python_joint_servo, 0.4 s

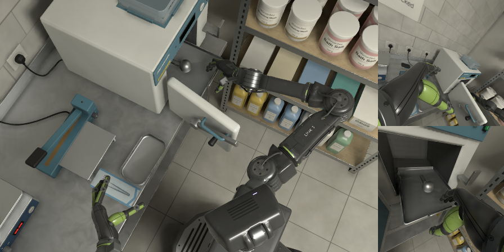R joints 64 117 -76 120 -115 35 -105, 364 -528 120, 33 24 -91, 71 -70 7, 79, tips 15 -1 124, 21 90 125, 4 95 125, -13 106 121, -28 97 106. L joints 76 34 -16 124 84 -84 96, 366 50 456, -9 -92 -38, -99 12 -6, 96, tips 15 12 123, 21 -106 124, 4 -106 125, -13 -107 122, -28 -104 102. Torso joints 400. Camera 116 164 1553, 16 -31 -94, -89 -46 1
right.servo_j([1.112, 2.034, -1.335, 2.097, -2.011, 0.606, -1.829])
right.gripper.move(0.079)
right.move_thumb(0.015, -0.001, 0.124)
right.move_index(0.021, 0.090, 0.125)
right.move_middle(0.004, 0.095, 0.125)
right.move_ring(-0.013, 0.106, 0.121)
right.move_little(-0.028, 0.097, 0.106)
left.servo_j([1.330, 0.585, -0.281, 2.160, 1.467, -1.467, 1.681])
left.gripper.move(0.096)
left.move_thumb(0.015, 0.012, 0.123)
left.move_index(0.021, -0.106, 0.124)
left.move_middle(0.004, -0.106, 0.125)
left.move_ring(-0.013, -0.107, 0.122)
left.move_little(-0.028, -0.104, 0.102)
torso.move(0.400)

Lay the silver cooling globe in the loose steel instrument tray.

right.servo_j([1.108, 1.919, -1.157, 1.970, -1.869, 0.759, -1.952])
right.gripper.move(0.065)
right.move_thumb(0.015, 0.009, 0.124)
right.move_index(0.021, 0.085, 0.125)
right.move_middle(0.004, 0.090, 0.125)
right.move_ring(-0.013, 0.107, 0.121)
right.move_little(-0.027, 0.091, 0.108)
left.servo_j([1.333, 0.584, -0.283, 2.158, 1.467, -1.468, 1.681])
